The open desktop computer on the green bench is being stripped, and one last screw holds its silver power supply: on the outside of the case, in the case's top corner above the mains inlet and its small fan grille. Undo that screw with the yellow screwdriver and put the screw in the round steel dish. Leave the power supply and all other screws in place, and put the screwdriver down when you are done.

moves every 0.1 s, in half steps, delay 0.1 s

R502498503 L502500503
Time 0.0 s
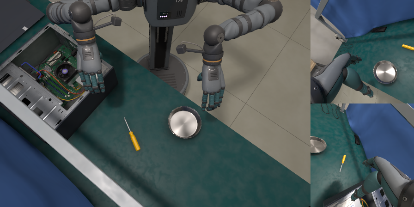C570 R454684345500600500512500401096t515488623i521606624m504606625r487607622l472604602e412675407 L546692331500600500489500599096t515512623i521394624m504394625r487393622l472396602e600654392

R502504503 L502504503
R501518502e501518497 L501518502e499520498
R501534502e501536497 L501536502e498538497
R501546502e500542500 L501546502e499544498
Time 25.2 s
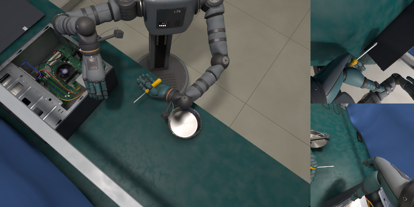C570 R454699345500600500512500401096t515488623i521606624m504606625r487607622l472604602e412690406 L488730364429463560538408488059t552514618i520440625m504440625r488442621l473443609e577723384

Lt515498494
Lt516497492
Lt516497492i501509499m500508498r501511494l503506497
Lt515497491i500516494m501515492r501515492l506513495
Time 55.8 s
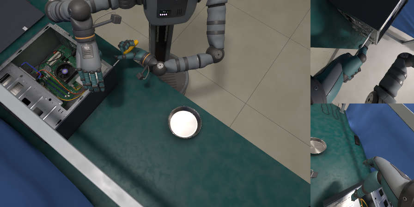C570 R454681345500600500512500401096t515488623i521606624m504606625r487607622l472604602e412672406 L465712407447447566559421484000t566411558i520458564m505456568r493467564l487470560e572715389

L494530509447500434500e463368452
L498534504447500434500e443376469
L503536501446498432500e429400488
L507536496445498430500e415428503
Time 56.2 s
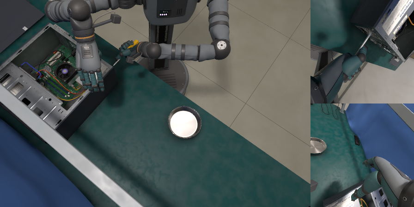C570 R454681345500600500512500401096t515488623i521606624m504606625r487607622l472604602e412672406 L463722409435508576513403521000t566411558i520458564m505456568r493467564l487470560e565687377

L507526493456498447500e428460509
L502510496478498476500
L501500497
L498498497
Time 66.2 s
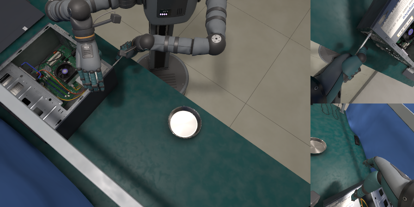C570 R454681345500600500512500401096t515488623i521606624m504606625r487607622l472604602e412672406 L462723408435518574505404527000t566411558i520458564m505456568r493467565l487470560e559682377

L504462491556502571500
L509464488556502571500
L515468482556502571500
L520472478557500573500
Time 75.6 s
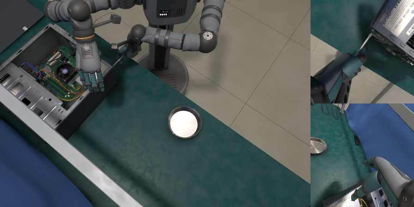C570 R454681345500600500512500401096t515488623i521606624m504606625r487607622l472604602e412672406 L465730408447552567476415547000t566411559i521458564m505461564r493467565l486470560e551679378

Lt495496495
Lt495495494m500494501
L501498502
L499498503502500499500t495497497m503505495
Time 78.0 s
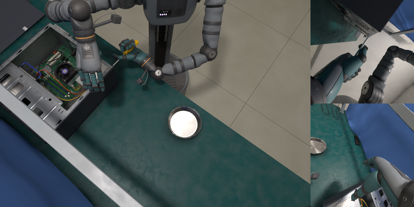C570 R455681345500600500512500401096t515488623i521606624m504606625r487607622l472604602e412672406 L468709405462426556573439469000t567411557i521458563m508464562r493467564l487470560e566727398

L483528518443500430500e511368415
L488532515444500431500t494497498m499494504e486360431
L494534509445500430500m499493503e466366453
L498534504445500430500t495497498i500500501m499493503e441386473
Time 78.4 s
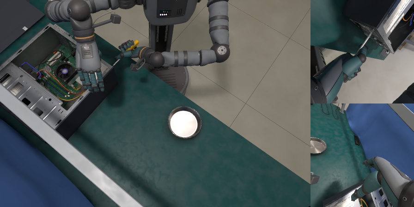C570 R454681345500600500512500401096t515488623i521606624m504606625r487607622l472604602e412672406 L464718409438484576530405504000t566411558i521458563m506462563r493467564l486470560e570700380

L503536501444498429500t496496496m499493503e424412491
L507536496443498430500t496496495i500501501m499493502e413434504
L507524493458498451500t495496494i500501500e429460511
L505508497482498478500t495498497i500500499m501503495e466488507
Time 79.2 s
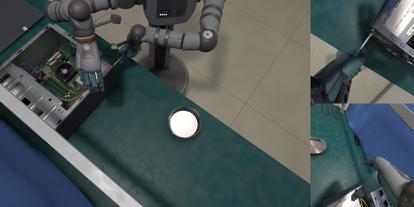C570 R454681345500600500512500401096t515488623i521606624m504606625r487607622l472604602e412672406 L465729408447552567476415547000t567411558i521458564m507462566r493467564l487470560e551677378

Lm499500494
L501500502500498500500
L500500500e498514501
L499500498t496498499i500501500m498494504e498520501
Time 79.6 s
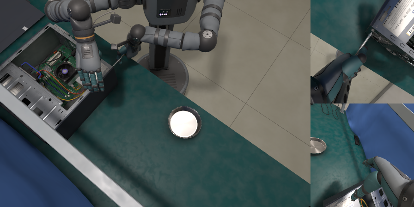C570 R454681345500600500512500401096t515488623i521606624m504606625r487607622l472604602e412672406 L465729408447552567475415546000t567411557i521458564m507464560r493467564l487470560e550677378

L498500497i500501499m497493503e498516501
L498500497t496498498m497493503e492514502
L496498498t496497496m498493503e492508502
L496498498t496496495m499493503e494500501
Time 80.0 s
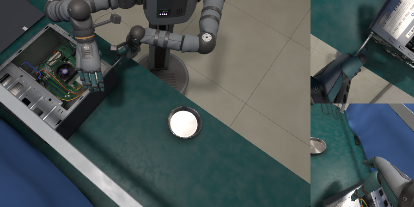C570 R454681345500600500512500401096t515488623i521606624m504606625r487607622l472604602e412672406 L464730406447552567475415546000t566412559i521459563m504461564r493467565l486470560e550681378

Lt496495494m500494501
Lt497497497i500499501m502502496
Lt496496496m503505495
Lt495496496i500498502m504506496
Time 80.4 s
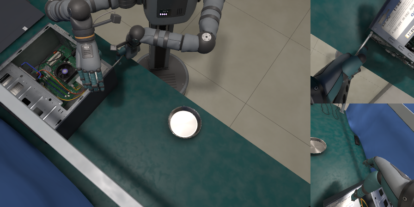C570 R454681345500600500512500401096t515488623i521606624m504606625r487607622l472604602e412672406 L464730407446552566475415546000t567411558i521458563m505457567r493467564l486470560e550681379

L499496498503502505500t495496495i500498501m504505495
L496484500522502529500t494495494m503503493
L493468504544502555500i500500499m499500494
L497462502554502568500
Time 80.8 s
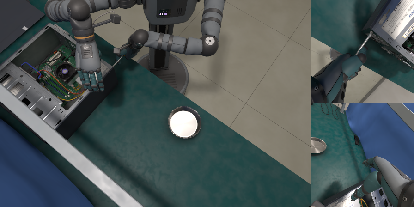C570 R454681345500600500512500401096t515488623i521606624m504606625r487607622l472604602e412672406 L463727408440535572488407535000t567411557i521457565m509463562r493467564l486470560e554685378

L501460497556502571500e561614535
L505462492554502572500t495498500i500502499m496495505e540616553
L510464489554500572500i500503499m496494504
L514466484556500571500i500503498m496493503
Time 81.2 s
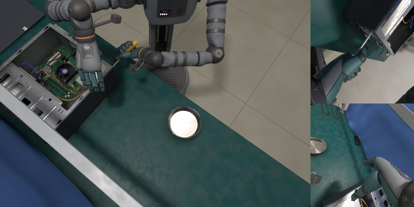C570 R454681345500600500512500401096t515488623i521606624m504606625r487607622l472604602e412672406 L463716407439470573540408496000t567411558i521458564m506462563r493467564l486470560e568710385

L518470484556502571500t497497498m498493503e467590584
L522474482555502574500t498497496i500499500m500493502e456558565
L524478483550502570500t497496495m501494501e449532543
L519486493532502544500t497497497i500498501m502502495e469514522
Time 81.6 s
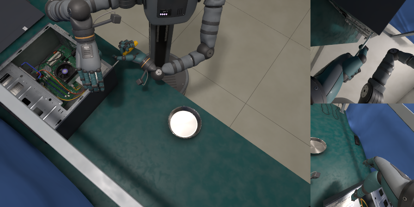C570 R454681345500600500512500401096t515488623i521606624m504606625r487607622l472604602e412672407 L469708403469418548579450465000t567411559i521460562m504456568r493467564l486470560e564731403

L512496504507502512500t495497497m503505496e500498496
L499506517480502475500t495496496i500498501m504506496e537468456
L487512525456502445500t494496495m504505495
L483520522446502432500t494495495m502503494
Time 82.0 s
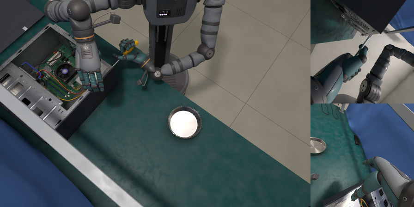C570 R454681345500600500512500401096t515488623i521606624m504606625r487607622l472604602e412672406 L469708404467420551577446466000t567411558i521458564m507461566r493467564l486470560e565730401

L481526519444500431500m499501494
L483530515445500433500e500366420
L490530511446500432500e478360438
L495532508446500432500t495497498i500501499m497496504e455362457
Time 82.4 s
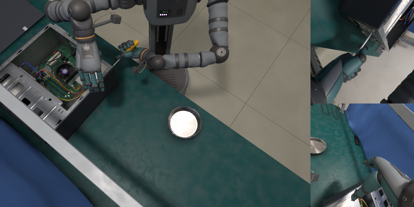C570 R454681345500600500512500401096t515488623i521606624m504606625r487607622l472604602e412672406 L464717409439473574537407497000t567410557i521457564m507463560r493467564l487470560e571705383

L500536504445500430500t494496497i500502499m496494504e432382478
L506536499445498430500i499503498m496493503e420406496
L507532493447498434500t494495495m497493503e414438509
L506520494464498457500t494495493i500500499m499493502e436472511
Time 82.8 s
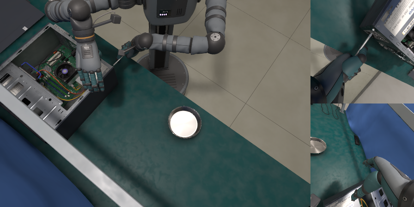C570 R454681345500600500512500401096t515488623i521606624m504606625r487607622l472604602e412672406 L464727409442538572487408537000t567410558i520459563m504461565r493467565l486470560e558679377

Li500499501m501494502
hold
Lt495498499i501498502m503505496
Li501497502m504507497
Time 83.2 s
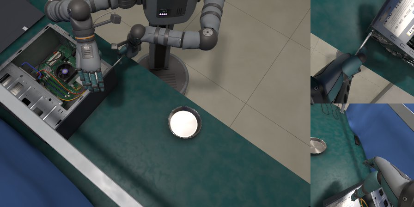C570 R454681345500600500512500401096t515488623i521606624m504606625r487607622l472604602e412672406 L465729408447552567475415547000t568410557i520459563m504455568r493467564l487470560e550675378

L499500503t495498500i501496502
L499500503502500499500t496497498i500497500m503505495e496516500
L500500500t496497497i500499499m500503493e494522501
L498498497t496496495i499502497m497500493e494516501
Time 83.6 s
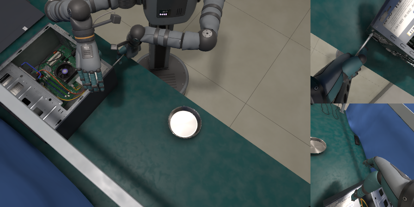C570 R454681345500600500512500401096t515488623i521606624m504606625r487607622l472604602e412672406 L465730408447552567475415546000t567411559i521455565m508463564r493467564l487470560e550676378

L497498495e494508501
L497500495t496497497i500503499m498495504e494504501
Li500503500m498494504e494502501
Lt495497497i500503500m498493503
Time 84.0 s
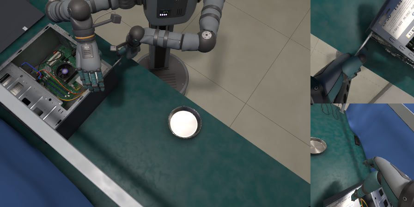C570 R454681345500600500512500401096t515488623i521606624m504606625r487607622l472604602e412672406 L464730407447552567475415546000t567411558i521458563m506463562r493467564l486470560e550679378

Lt495496496m498493503
Lt495496495i500499500m499493503
L499496498502502503500t495495494
L496484500521504527500
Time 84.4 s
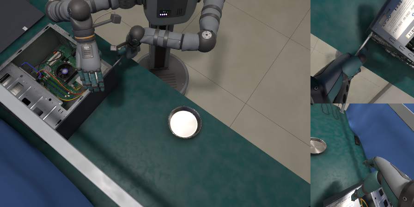C570 R454681345500600500512500401096t515488623i521606624m504606625r487607622l472604602e412672406 L464730407446551567475415546000t567411558i521460563m504457568r493467564l486470560e550679378

L493470504543504554500t496497497i500499500m502505495
L496462500553502566500t495497497m503506497
L499460498556502571500i500499500m504507497
L503460493554502572500i500498500m504506496
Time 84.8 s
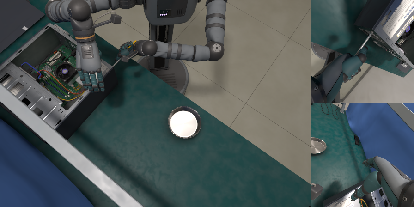C570 R454681345500600500512500401096t515488623i521606624m504606625r487607622l472604602e412672406 L462721408435504576512402516000t567411558i521458563m506460567r493467564l487470560e562695379

L508462490554502572500t495496496m502503494
L513466487554502572500m499500494
L518470484554502572500
L521474480554502572500e456558569
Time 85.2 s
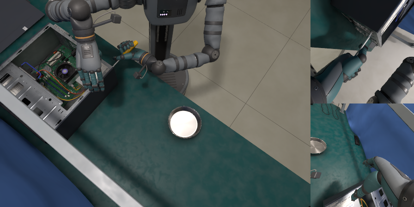C570 R454681345500600500512500401096t515488623i521606624m504606625r487607622l472604602e412672406 L465711406450442564561424478000t567411557i521457564m508464561r493467564l486470560e567723394

L525478480552502569500t495497498i500502500m497494504e452528544
L521488489534500547500i500503499m496493503e469512522
L512496504511500517500t495496497i500504499m496493503e497500499
L499504517482502478500t496496495i500502499m497493503e534472460
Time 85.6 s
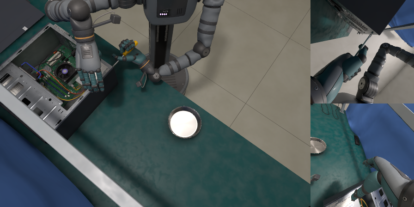C570 R454681345500600500512500401096t515488623i521606624m504606625r487607622l472604602e412672407 L471707402480411541584463461000t567411558i521459564m505461564r493467564l486470560e560732406

L489512523456502447500t495495494i500499500m499493503
L483520522445502433500t494495493m500494501
L481526519445502430500t495498500i500498501m503503496
L483528515446500432500m503506496
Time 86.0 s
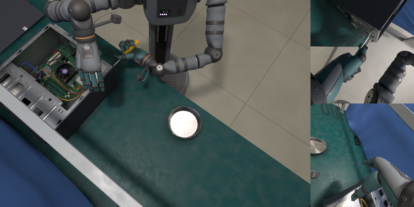C570 R454681345500600500512500401096t515488623i521606624m504606625r487607622l472604602e412672406 L466712407451443566560423479000t568410557i521459563m504455568r493467564l487470560e570721392

L488530512447500434500t496499501i500499500m504507497e482356433
L495532508446500432500t497499500i500499500m504506496e461368456
L500534504445500430500i500498499m503503494e441390477
L504536500445498430500t498498498m500500493e421414494
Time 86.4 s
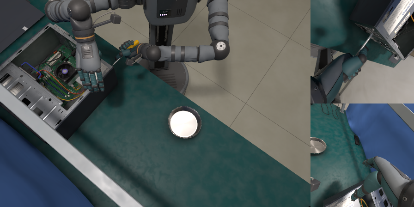C570 R454681345500600500512500401096t515488623i521606624m504606625r487607622l472604602e412672406 L464721409437504577513402516000t567412560i521458564m508463564r493467564l487470560e566691378

L507534493445498433500e413438507
L506522494463498455500t497496495i500501500m496495503e435468509
L503508498487498482500t496495494m496494504e473492505
Lt496496494i500502500m496493503
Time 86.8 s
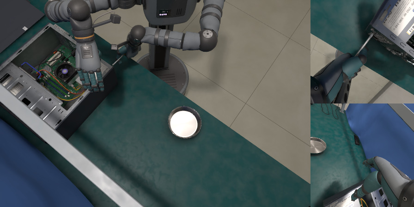C570 R454681345500600500512500401096t515488623i521606624m504606625r487607622l472604602e412672406 L465730408448552568475415546000t567411559i521458564m506462562r493467564l486470560e551677378

L504498502500500500500t495495493m497493503
Lt494495493m498493502
L500498504500496500500i500499500m500494502
L499500503498492501500e501514502
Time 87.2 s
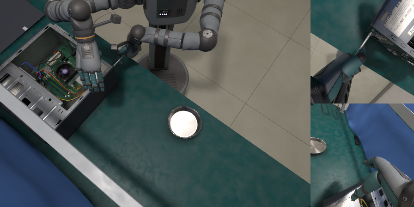C570 R454681345500600500512500401096t515488623i521606624m504606625r487607622l472604602e412672406 L465729408447552567475415546000t568410557i521459564m503456568r493467564l487470560e550677378

L500500500e500516500
L499500498500498500500t496498500m503506496e498516501
L499498498t496499501m503507497e498512501
L496500498t496499501i500499499m504507497
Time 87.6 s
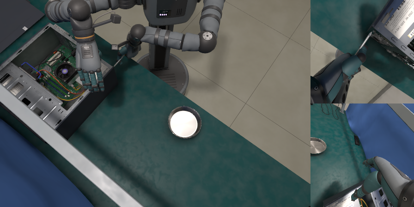C570 R454681345500600500512500401096t515488623i521606624m504606625r487607622l472604602e412672406 L464730407445552565473415545000t568411558i521458564m505458567r493467564l487470560e551679378

L497500495t497499500m504505496
L497498495t498499499m502503493
L497498495t499498498m498499493
hold
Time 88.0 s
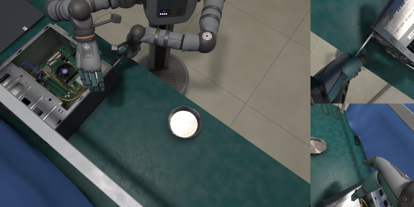C570 R454681345500600500512500401096t515488623i521606624m504606625r487607622l472604602e412672407 L464730407444552565473415545000t566412560i521458563m509464562r493467564l486470560e550680378

Lt498496495m497495504
Lt497495494i500501501m496494504
Lm496493503
L501498497t495495493m497493503
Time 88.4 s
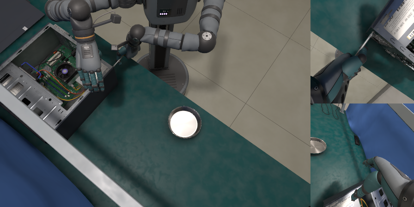C570 R454681345500600500512500401096t515488623i521606624m504606625r487607622l472604602e412672407 L464730407444552565473415545000t568410558i521458564m505461564r493467564l486470560e550680378

L505498504t494495493m499493503
L506498506m500493502
L506498506
Lt496498499i500499499m503505496
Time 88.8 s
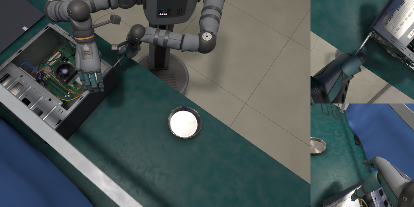C570 R454681345500600500512500401096t515488623i521606624m504606625r487607622l472604602e412672406 L464730407444552565473415545000t568410557i521459564m503455568r493467564l487470560e550680378

Lt495498500m503507497
Lt496498500m504507497
Lt496498499m504506496
Lt497498497m503504494
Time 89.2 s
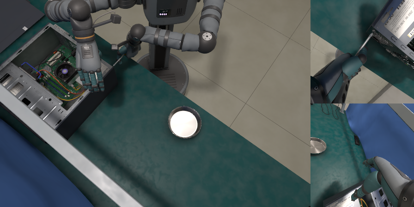C570 R454681345500600500512500401096t515488623i521606624m504606625r487607622l472604602e412672406 L464730408445552565473415545000t568411559i521458564m507461566r493467564l487470560e550680378

L505498504501504497500t496497496m499501494
L507498507504508495500
L506498506505508497500
L503500505m497494504
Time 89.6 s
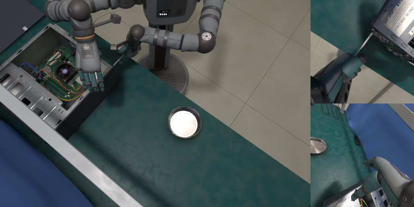C570 R454681345500600500512500401096t515488623i521606624m504606625r487607622l472604602e412672406 L465729408448552568473415545000t568411558i521458564m507464560r493467564l487470560e550680378

Lt496497496m496493503
L501500502t496496495m496493503
L499500498t495496495i499501500m498493503
L498498497t495495495m499493503
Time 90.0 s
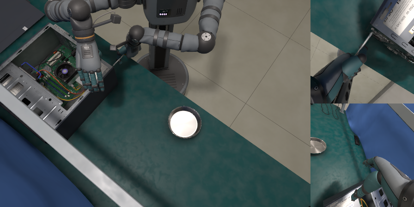C570 R454681345500600500512500401096t515488623i521606624m504606625r487607622l472604602e412672407 L465730408449551569473414544000t568411557i521458564m504461564r493467565l486470560e550680379

L498498497t494495495m501494502
L498500497t495498500i501499500m503504496
L497500495m503506496
Lt496498500i502498499m504507497
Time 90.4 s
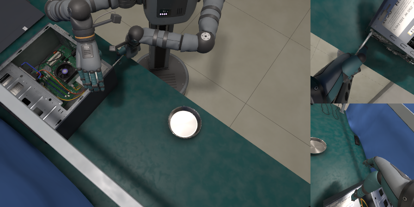C570 R454681345500600500512500401096t515488623i521606624m504606625r487607622l472604602e412672406 L465729408449552569473414544000t567411558i520458564m505457567r493467564l486470560e549680379

Lm504505495
Lt498497498m502503494
Lt497497496i499500499m499499494
hold
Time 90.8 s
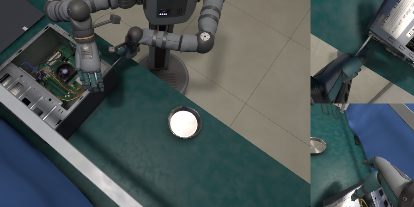C570 R454681345500600500512500401096t515488623i521606624m504606625r487607622l472604602e412672407 L464730407449551569473414544000t567411559i522457563m509464562r493467564l486470560e549681379

hold
L504498500i499501501m496495504
Lt496496495i499502501m496494503
Lt496496494i499502502m496493503
